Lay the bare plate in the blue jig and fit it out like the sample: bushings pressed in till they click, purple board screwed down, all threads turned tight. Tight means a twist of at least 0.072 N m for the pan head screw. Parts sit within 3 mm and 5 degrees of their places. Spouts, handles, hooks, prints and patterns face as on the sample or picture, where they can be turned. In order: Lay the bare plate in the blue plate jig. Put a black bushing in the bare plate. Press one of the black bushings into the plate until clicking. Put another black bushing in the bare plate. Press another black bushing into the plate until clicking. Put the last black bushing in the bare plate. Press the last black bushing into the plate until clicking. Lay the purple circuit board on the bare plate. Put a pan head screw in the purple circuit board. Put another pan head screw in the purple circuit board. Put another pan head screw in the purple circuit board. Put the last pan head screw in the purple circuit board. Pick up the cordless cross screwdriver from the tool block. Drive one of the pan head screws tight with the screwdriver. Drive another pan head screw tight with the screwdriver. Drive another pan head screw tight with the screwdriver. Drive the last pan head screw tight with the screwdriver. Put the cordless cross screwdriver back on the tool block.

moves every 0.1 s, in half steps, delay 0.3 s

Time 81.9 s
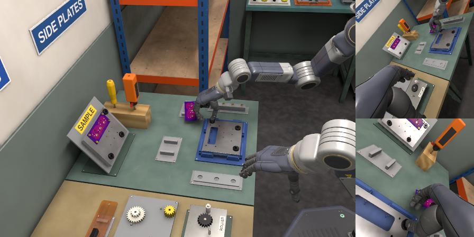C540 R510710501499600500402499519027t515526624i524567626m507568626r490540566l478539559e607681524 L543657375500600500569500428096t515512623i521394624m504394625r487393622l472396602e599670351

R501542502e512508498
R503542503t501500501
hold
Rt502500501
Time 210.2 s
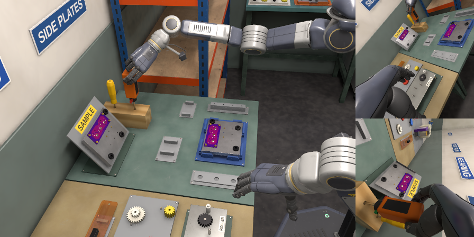C540 R440666509428568514479498402036t516521624i524572625m507573626r489543556l478542551e555643526 L537658362500600500576500435096t515512623i521394624m504394625r487393622l472396602e596670344

R504498499
hold
hold
R504496499t501525493i499488497m499488496
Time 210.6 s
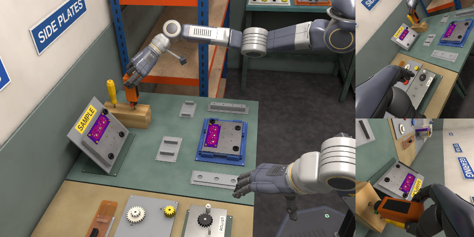C540 R440670509428568514479498402036t516521624i524572625m507573626r489543556l478542551e556645526 L537658362500600500576500435096t515512623i521394624m504394625r487393622l472396602e596670344

Rt500509498i500496499m500496499
Rt500499500i500501500m500501500
Rt500498500i500502500m500502500
Rt500497500i500503500m500503500
Rt500497500i500504500m500504500
Rt500489500i500511500m500511500r500498504l501498503
Rt499486500i500514500m500513500l500499503
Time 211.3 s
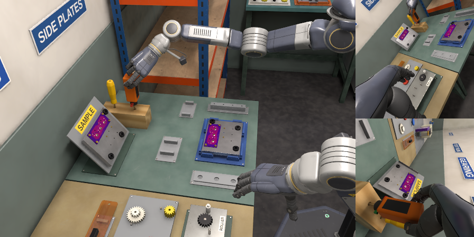C540 R440670509428568514479498402041t516519624i524574625m507575626r489543556l478542551e556645526 L537658362500600500576500435096t515512623i521394624m504394625r487393622l472396602e596670344

Ri499510500r500498507l501498505
Rr500499504l500499503
Rt500498500l500500502
Ri500501500r500500502l500500502
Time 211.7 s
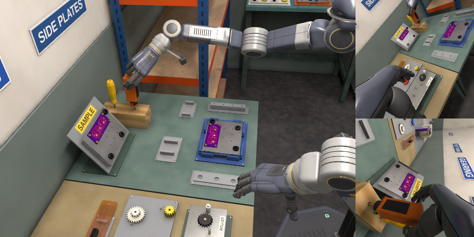C540 R440669509428568514479498402060t516510625i524584626m507585626r490542558l478541553e556645526 L537658362500600500576500435096t515512623i521394624m504394625r487393622l472396602e596670344

hold
Rt500501500r500500502
Rr500500502l501500501
Rl501500501
R504496499l501500501
R510490498e503494509
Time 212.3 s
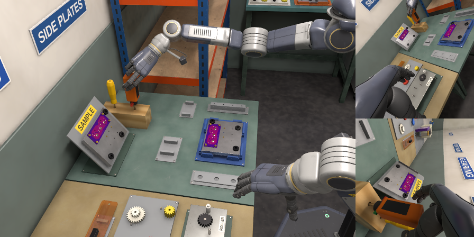C540 R440670509428568514479498402070t515504624i523589625m507589626r490541565l478540558e556645526 L537658362500600500576500435096t515512623i521394624m504394625r487393622l472396602e596670344

R520482497l500499501
R538464493
R553450489
R568438488
R574432486
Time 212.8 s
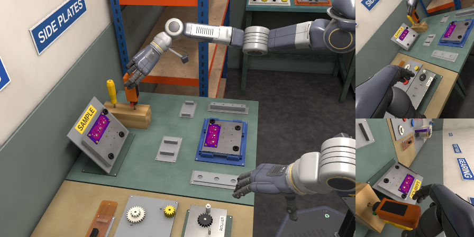C540 R444665508428568514479498402070t515504624i523589625m507589626r490541566l478539559e559645530 L537658362500600500576500435096t515512623i521394624m504394625r487393622l472396602e596670344

R569436485
R559444487e524486530
R542460491
R524476496
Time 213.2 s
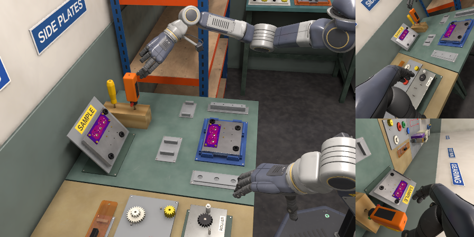C540 R459652505428568514479498402070t515504624i523589625m507589626r490541566l478539560e568646539 L537658362500600500576500435096t515512623i521394624m504394625r487393622l472396602e596670344

R512488498
hold
hold
R502498499
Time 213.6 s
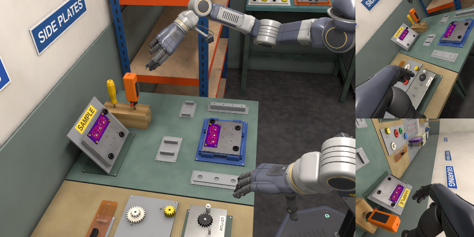C540 R465646504428568514479498402070t515504624i523589625m507589626r490541566l478539560e570644542 L537658362500600500576500435096t515512623i521394624m504394625r487393622l472396602e596670344

hold
hold
R502498499
R500498500
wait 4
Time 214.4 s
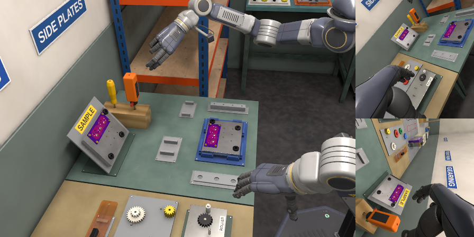C540 R465646504428568514479498402070t515504624i523589625m507589626r490541566l478539560e570644542 L537658362500600500576500435096t515512623i521394624m504394625r487393622l472396602e596670344

hold
hold
hold
hold
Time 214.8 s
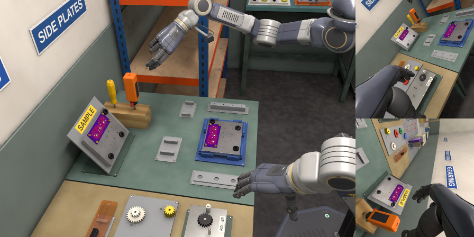C540 R465646504428568514479498402070t515504624i523589625m507589626r490541566l478539560e570644542 L537658362500600500576500435096t515512623i521394624m504394625r487393622l472396602e596670344

hold
hold
hold
hold
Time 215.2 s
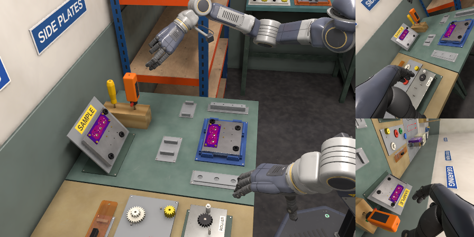C540 R465646504428568514479498402070t515504624i523589625m507589626r490541566l478539560e570644542 L537658362500600500576500435096t515512623i521394624m504394625r487393622l472396602e596670344

done
